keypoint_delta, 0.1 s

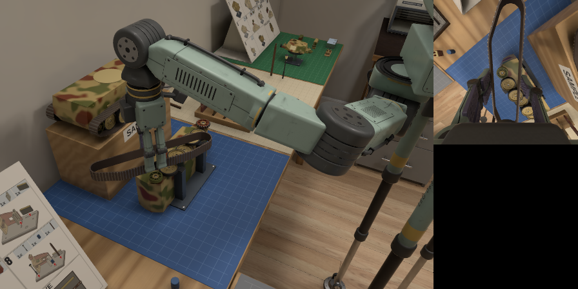R -123 486 567, -1 100 -1, -48 0 88, 55. Base. Camera 667, 3 63 78, 100 -4 0

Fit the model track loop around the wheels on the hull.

R528500540513500522492499485 B500500500
